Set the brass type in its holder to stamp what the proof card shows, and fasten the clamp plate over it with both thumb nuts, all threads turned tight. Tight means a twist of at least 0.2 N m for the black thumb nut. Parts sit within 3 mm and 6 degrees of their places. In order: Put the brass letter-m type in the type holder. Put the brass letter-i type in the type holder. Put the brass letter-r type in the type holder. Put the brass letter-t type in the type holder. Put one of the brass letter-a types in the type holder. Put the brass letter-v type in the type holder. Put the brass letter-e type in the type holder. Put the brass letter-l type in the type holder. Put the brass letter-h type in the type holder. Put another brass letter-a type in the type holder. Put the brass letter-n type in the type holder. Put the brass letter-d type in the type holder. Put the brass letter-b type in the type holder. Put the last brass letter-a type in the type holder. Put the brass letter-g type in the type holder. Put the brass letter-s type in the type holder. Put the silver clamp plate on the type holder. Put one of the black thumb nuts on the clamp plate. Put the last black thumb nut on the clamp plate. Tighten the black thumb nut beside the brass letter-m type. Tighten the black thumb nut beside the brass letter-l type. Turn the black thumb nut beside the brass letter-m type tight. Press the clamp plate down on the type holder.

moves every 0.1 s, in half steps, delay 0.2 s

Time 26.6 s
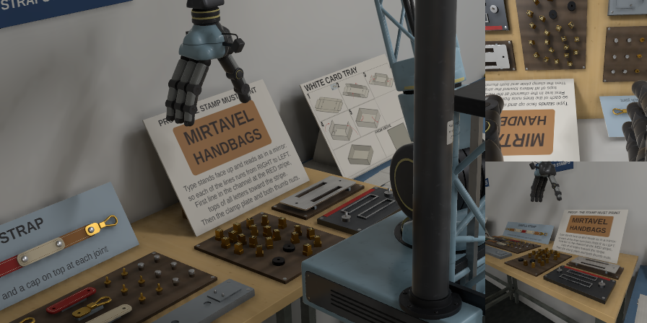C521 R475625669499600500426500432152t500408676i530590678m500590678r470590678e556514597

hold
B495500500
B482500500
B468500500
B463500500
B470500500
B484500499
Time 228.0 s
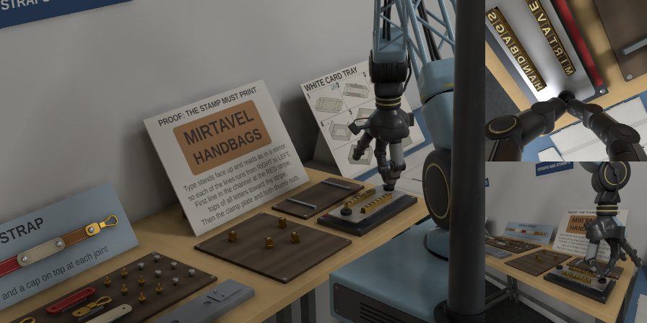C521 R577691711500600501455499589000t500487675i530626655m500511678r470626655e575536632

R499500502500398500500
R499500502499396502500
R502500501498396499500
R502500501500398500500
R498500499500398500500
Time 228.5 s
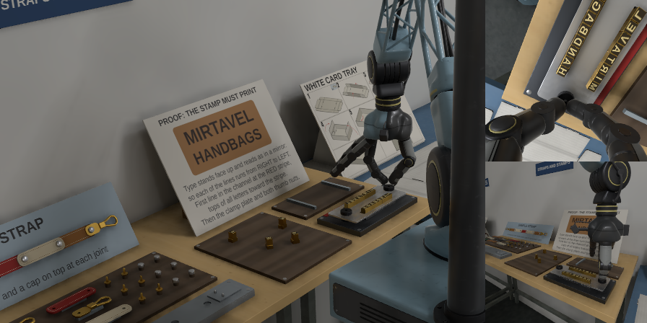C521 R577690711500600501401500513000t500487675i530626655m500511678r470626655e588537633

R501500498500396500500e543506504
R500502500500396500500
R500502500500400500500
R502500501500408500500
R500498500500422500500
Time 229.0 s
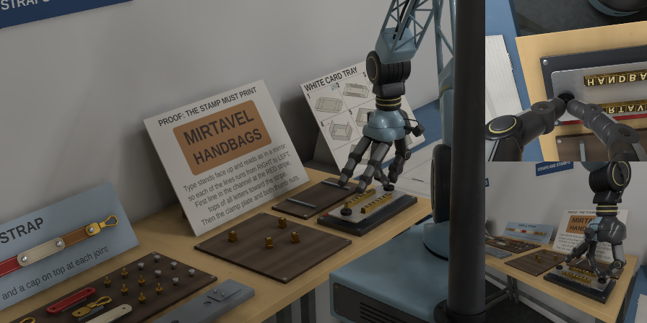C521 R577691711500600501433501425000t500487675i530626655m500511678r470626655e600538634

R498500499500446500500
R498500499500470500500
R500500500499488502500
hold
R501500498500500500500
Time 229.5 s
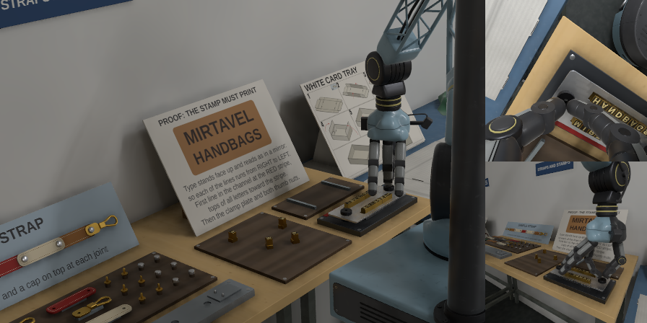C521 R577691712500600501480501402000t500487675i530626655m500511678r470626655e606540634

R500500500
R500500500
R500504500
R500512500498502499500
R500516500498508499500
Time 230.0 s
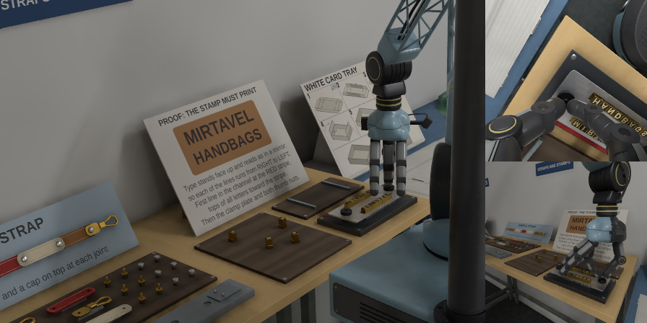C521 R577691712500600501481501402000t500487675i530626655m500511678r470626655e607540634

R502512501500522500500
R500512500500542500500m500500501
R499512502500566500500m500500502
R499512502500582500500t500502501m500499502
R499512502501588498500t500503501m500498502
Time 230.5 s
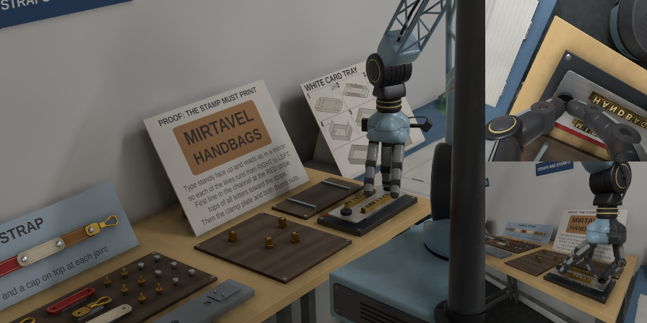C521 R577692711500600500460500409000t500486676i530626655m500510677r470626655e603540635

R501512502501588498500
R501512502501588498500t500504499
R501514502500588500500
R501514502500588500500
R501514502501588498500
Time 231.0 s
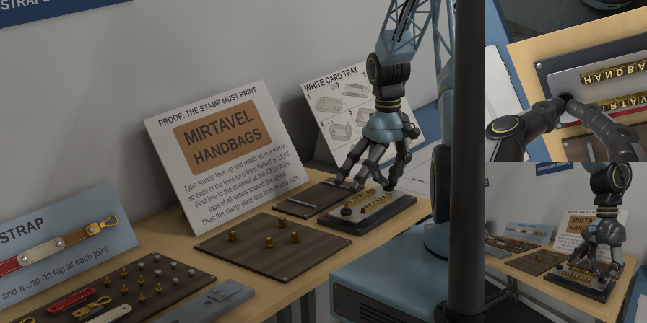C521 R576692711500600500409500458000t500487677i530626655m500510678r470626655e594538635

R502514501501588498500
R502514501501590498500
R504514501501590498500
R502514501499588498500
R502514499499588498500
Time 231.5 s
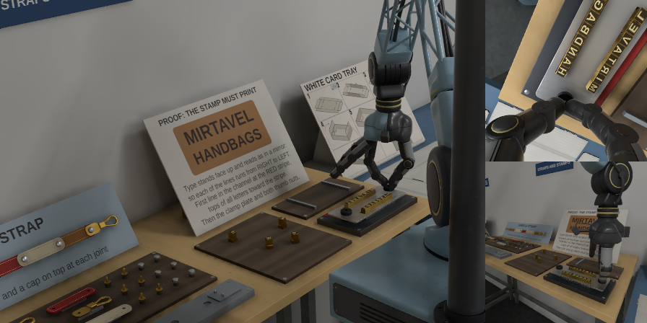C521 R576692712499600500411499545000t500487677i530626655m500509678r470626655e581537634

R502514499501588498500
R502514499501588498500
R502514499498588499500
R502514499498588499500e451514504
R503514497498588499500
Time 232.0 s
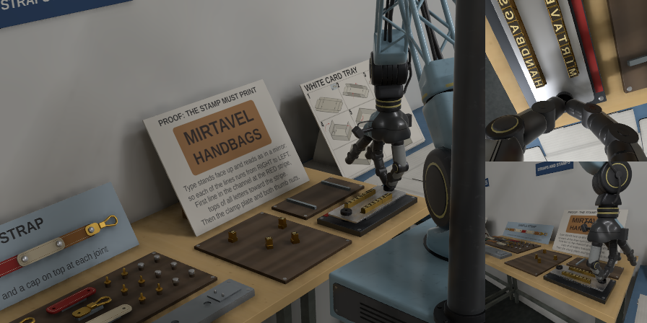C521 R577692712499600501471499596000t500487677i530626655m500509678r470626655e571538633

R501514496499588498500
R501514496499588498500
R501514496498590499500
R501514496498590499500
R499514498498588499500
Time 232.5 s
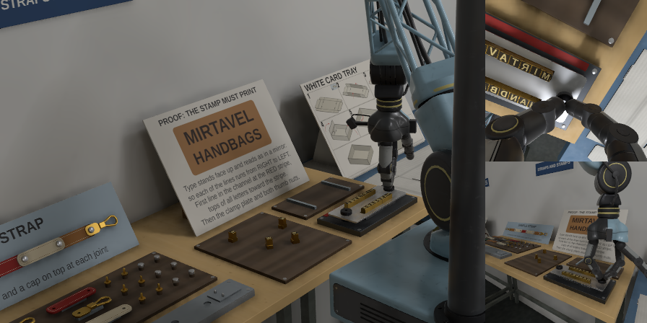C521 R577692712499600501550500587000t500486677i530626655m500509678r470626655e559541633

R499514498498588499500
R499514498498588499500
R499514498498588499500
R497514497500588500500
R496514499500588500500
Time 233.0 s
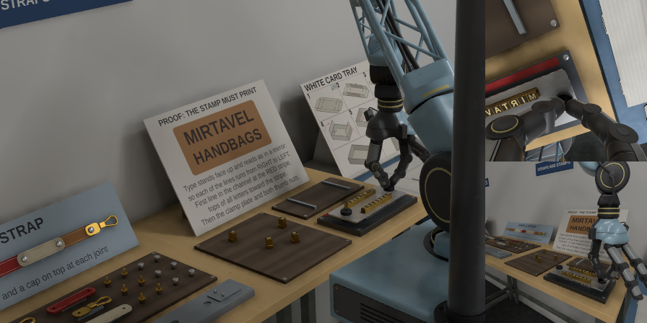C521 R577692712499600500597501523000t500486677i530626655m500509678r470626655e548544632

R496514499498588499500
R498514499498588499500
R498514499500588500500
R498514499500588500500e448536505
R498514501500588500500
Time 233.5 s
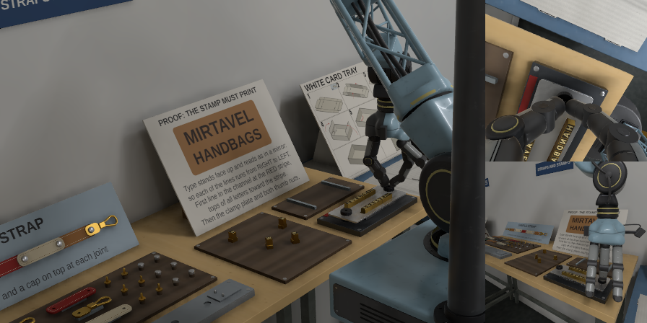C521 R577692711500600500584500445000t500487677i530626655m500509678r470626655e536550632

R498514501500588500500
R498514501500588500500
R498514501500588500500t500500498m500502500
R498514501500588500500t500501496m500503500
R499514502500584500500t500501496m500503501
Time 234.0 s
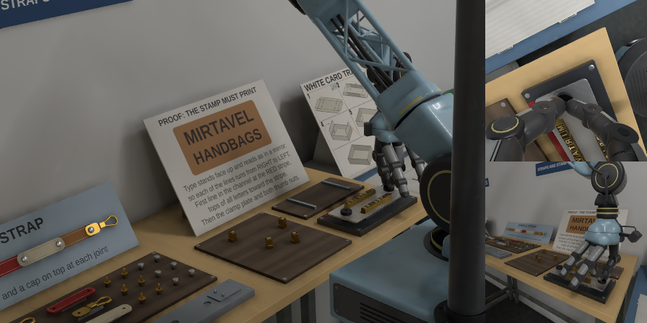C521 R577692711500600500518500402000t500487677i530626655m500510678r470626655e524558632

R499512502500568500500t500501496m500504502
R499510502500546500500t500502499m500502503
R500510500500524500500t500503501m500499502
Rt500500503m500500502
hold
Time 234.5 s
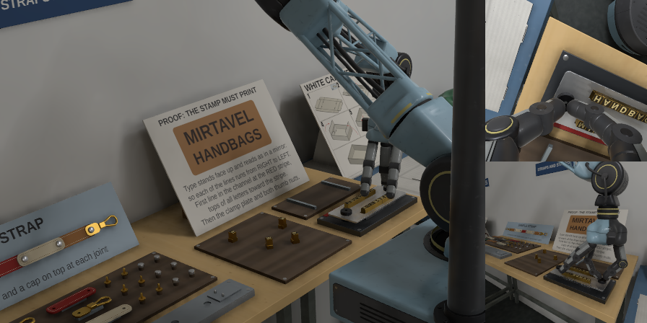C521 R577693711499600499461499408000t500487673i530626655m500511677r470626655e518564632

Rt500498503m500500502
R498510499t500496504
R498504499t500495505m500499502
R498498499500494500500t500493504
R500496500500478500500t500492503m500500499
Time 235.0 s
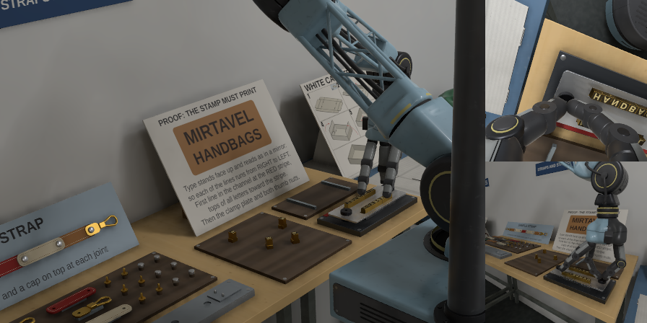C521 R577692711500600500458500409000t500489676i530626655m500510679r470626655e518563632

R500496500500458500500t500492501e513486500
R502498501500436500500t500500498
R500500500500420500500t500504497
R502500501500414500500
R502498501500412500500t500504499
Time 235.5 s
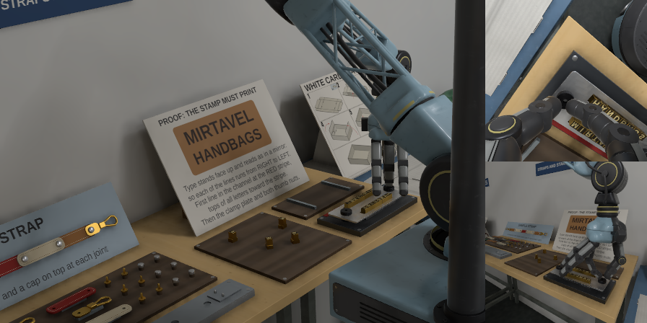C521 R577691711500600500502500400003t500484677i530626655m500510678r470626655e523558631

R500498500500412500500t500502499
R500500500499414502500
R500500500499414502500e539476501
R500500500502414501500
R498500499500414500500
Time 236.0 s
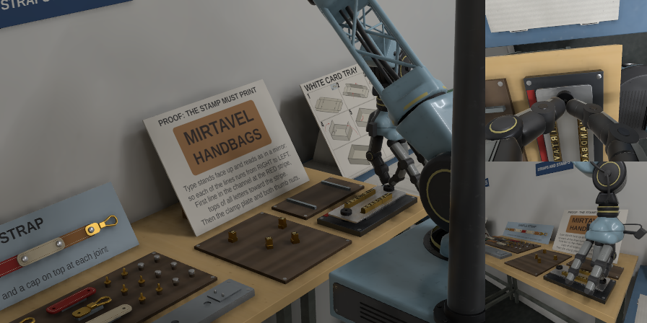C521 R577691712500600500575500433000t500487676i530626655m500510678r470626655e534550632

R502498501500414500500
R501500502500412500500
R500500500499412502500
R498500499499414502500
R500498500500414500500
